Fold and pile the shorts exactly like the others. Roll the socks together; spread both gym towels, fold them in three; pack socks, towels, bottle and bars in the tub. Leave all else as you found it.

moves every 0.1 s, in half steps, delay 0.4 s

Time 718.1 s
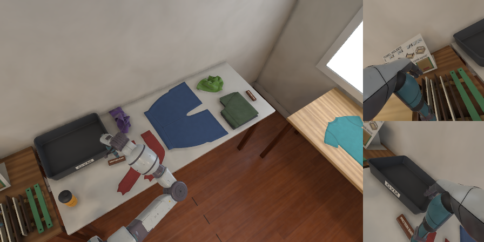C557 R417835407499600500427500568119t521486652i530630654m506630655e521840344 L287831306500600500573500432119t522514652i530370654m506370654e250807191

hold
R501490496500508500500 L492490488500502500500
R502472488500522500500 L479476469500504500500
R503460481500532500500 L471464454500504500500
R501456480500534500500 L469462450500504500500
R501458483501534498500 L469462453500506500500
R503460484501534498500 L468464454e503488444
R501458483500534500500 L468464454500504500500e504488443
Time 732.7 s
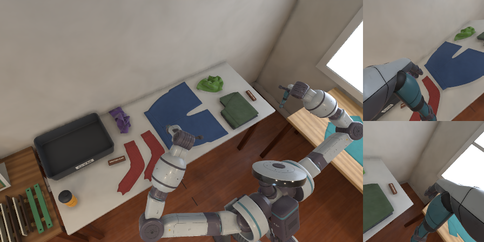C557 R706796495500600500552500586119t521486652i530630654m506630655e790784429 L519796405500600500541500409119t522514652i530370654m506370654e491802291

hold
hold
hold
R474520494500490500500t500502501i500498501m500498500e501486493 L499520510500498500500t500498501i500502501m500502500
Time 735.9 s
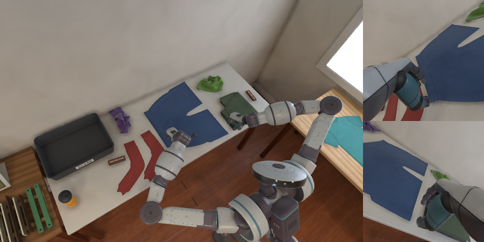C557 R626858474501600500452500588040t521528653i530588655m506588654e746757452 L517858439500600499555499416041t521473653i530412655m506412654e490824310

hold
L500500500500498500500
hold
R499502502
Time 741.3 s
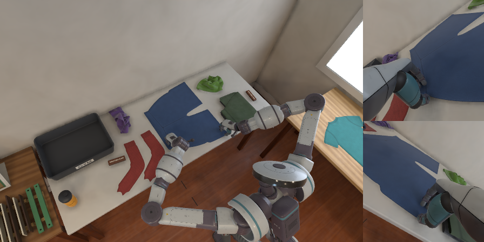C557 R619881474500600501444499583023t522537653i530581655m506581654e733768464 L517881441500600501556501417027t522466653i530419655m506419655e491834311

R499508504t500506500i500495500m500495500 L497510503t500495500i500507499m500506500
R499508504t500505500i500495500m500495500 L497512503t500495500i500502499m500506500
R497508503t500505500i500494500m500495500 L497512503t499495500m500506500
R497508503t500507499i500494500m500495500 L496510502t499494500m500506500
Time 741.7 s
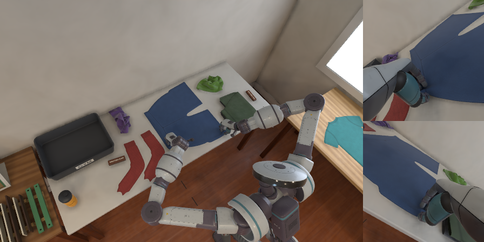C557 R618880475500600501444499583013t521543654i530576655m506575654e732767464 L516880442500600501556501417018t522463653i530425655m506424655e491834312

R499508504t500503499i500493500m500494500 L496510502t499493499m500500499
R499508504i500498499m500494499 L497510503t500492499
Rm500493499 L497510503t500496499m500502499
Rt501515496i500490497m500496498 Lt500488496i500506498m500506499
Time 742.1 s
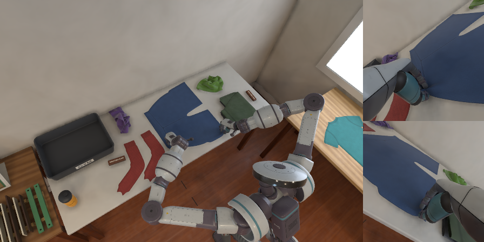C557 R617880476500600501444499583004t522546654i530571655m506570655e731767464 L516880443500600500556500417009t522459654i530430654m506430655e491834312

Rt502525492i500484495m500494496 Lt501479492i500512495m500509497
Rt503532488i499480492m501492495 Lt502474489i499515494m500509496
Lt502476490
hold
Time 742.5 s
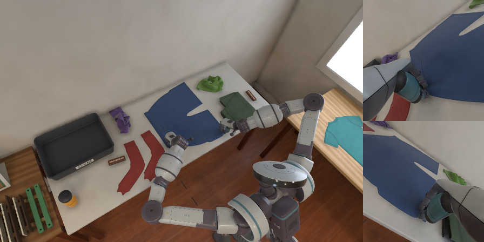C557 R617880477500600500444500583002t522545655i530568655m506566655e731767464 L515881443500600500556500417005t522456654i530429654m506431654e491834313

Ri499481492 L497508500
R500504503m500492496 L497504500
R499492504498502499500 L496494502
R498480506 L495486503
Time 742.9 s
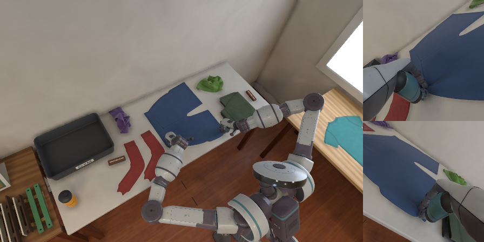C557 R617880477500600500444500583000t521547654i530565655m506565654e731767464 L515881444500600500556500417000t522452652i529431653m506436653e491834313

R496470505 L495478503500502500500
R497466503t505530488 L497474503
R497466503501500498500 L497474503e499482507
R499472504 L497480503
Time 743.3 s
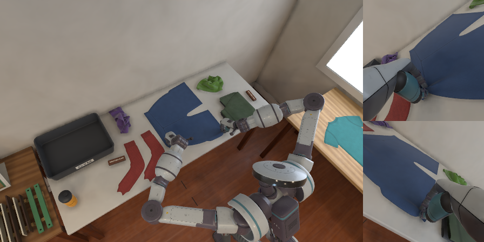C557 R617879477500600499444501583000t519548654i527566655m506565654e731766464 L515880444500600500556500417000t522451652i529431653m505436653e491834313

R500486503 L499490502
hold
hold
hold
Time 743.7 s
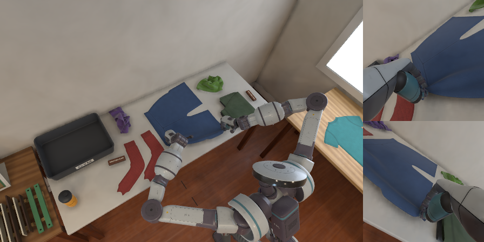C557 R616872478501600500445500583000t519548654i527566655m506565654e732762462 L515875445500600500556500417000t522451652i529432653m505436653e491832314

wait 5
R492476509 L497488503
R486452520 L494476508
R484440525 L492468509
R484442525 L494470508
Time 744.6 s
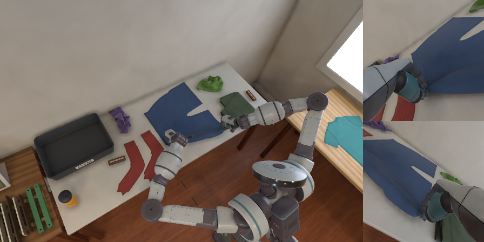C557 R616871478501600500444501583000t519548654i527566655m506565654e732761461 L515874445500600500556500417000t522451652i529432653m505436653e491831314

R484444525 L494472510
R484444525 L494472510
R484444525502500501500 L494470510
R484442525 L494470510
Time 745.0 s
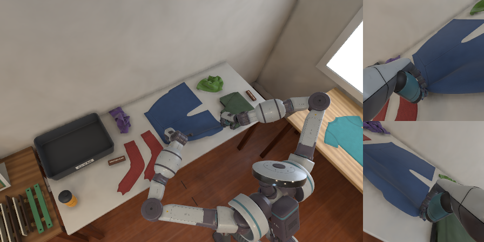C557 R614863481501600500444501583000t519548654i527566655m506565654e732757459 L514870446500600500556500417000t522451652i529432653m505436653e491829315

R482448530 L492474512
R477454536 L491478513e501484514
R473460540e488504508 L491480513
R473460540e492524519 L488480514
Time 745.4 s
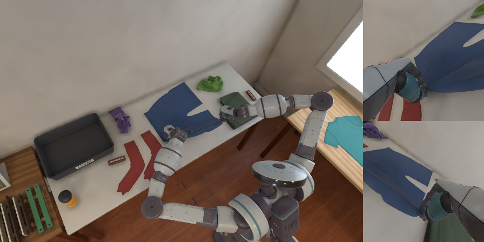C557 R610851487500600500444500583000t519548654i527566655m506565654e731752456 L512864448500600500556500417000t522451652i529432653m505436653e491828317

R476460540e490520518 L490480515
R475458539 L493478515
R473456538 L491478513
R473456538 L490480512
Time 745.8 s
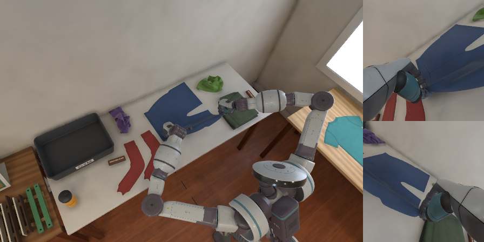C557 R605841494500600500444500583000t519548654i527566655m506565654e729750455 L511859451500600500556500417000t522451652i529432653m506436653e491825320

R475458539e483516514 L488478514
R476462537e486526520 L491480513
R488478526 L497488510
hold
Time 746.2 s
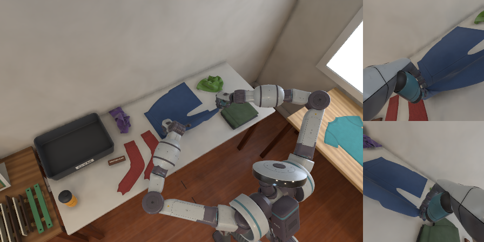C557 R600832502500600500444500583000t519548654i527566655m506565654e725751457 L509854454500600500556500417000t522451652i529432653m506436653e492823323

hold
hold
hold
hold
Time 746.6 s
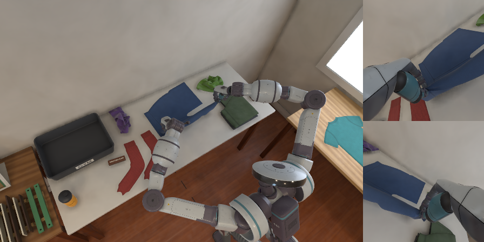C557 R595825510500600500444500583000t519548654i527566655m506565654e721754460 L507851457500600500556500417000t522451652i529432653m506436653e492822326

hold
R502500501 L500500500
hold
hold
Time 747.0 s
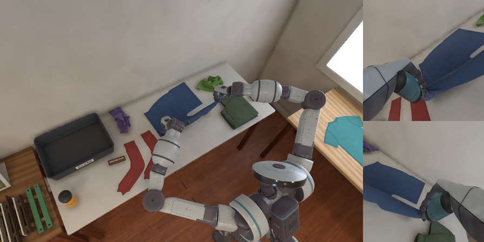C557 R595824509500600500444500583000t519548654i527566655m506565654e721754460 L507850456500600500556500417000t522451652i529432653m506436653e492822326

hold
hold
R500500500
hold
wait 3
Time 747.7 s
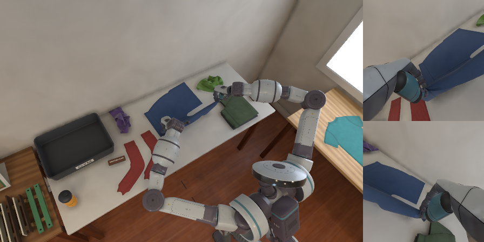C557 R595824510500600500444500583000t519548654i527566655m506565654e721754460 L507850457500600500556500417000t522451652i529432653m506436653e492822326

hold
B504500500
B514500500
B527500500
B541500500
B552500500
B559500500
B561501500
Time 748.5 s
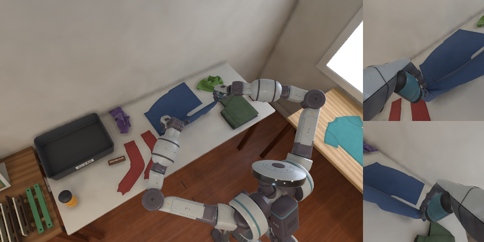C557 R594823511500600501444499583000t519548654i527566655m506565654e720754462 L505849459500600500556501417000t522451652i529432653m506436653e491822328

B559501500
B553500500
B544500501
B531500501
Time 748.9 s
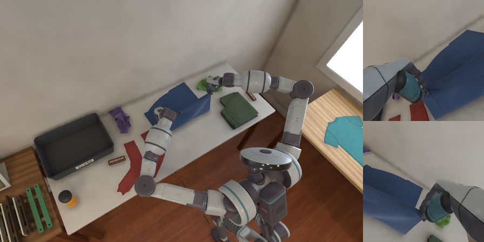C557 R581825531500600500444500583000t519548654i527566655m506565654e709754479 L492851478500600500556500417000t522451652i529432653m506436653e479822345

B517500500
hold
L504492493
hold
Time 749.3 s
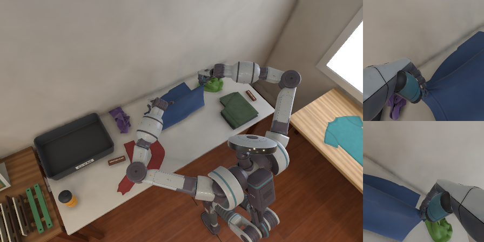C557 R568825550500600500444500583000t519548654i527566655m506565654e696754498 L479851496500600499556499417000t522451652i529432653m506436653e466822364

hold
hold
hold
hold
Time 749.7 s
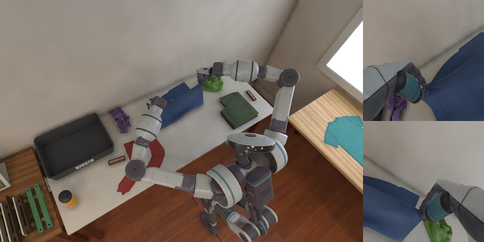C557 R567824550500600500444500583000t519548654i527566655m506565654e693754502 L479850497500600500556500417000t522451652i529432653m506436653e464822367

hold
hold
hold
hold
